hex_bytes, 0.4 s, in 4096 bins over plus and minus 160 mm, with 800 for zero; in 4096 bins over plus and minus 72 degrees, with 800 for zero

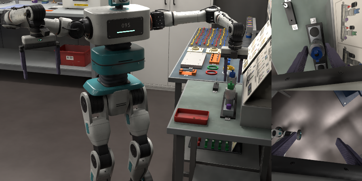R -401 525 1524, 0 100 0, -89 0 -45, 128. L 486 664 1814, 0 100 0, 96 0 -29, 56. Base. Camera 771, 0 37 93, 100 1 0

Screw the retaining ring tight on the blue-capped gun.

8008008008008008000008007FC7FC8018017F6E01800800800
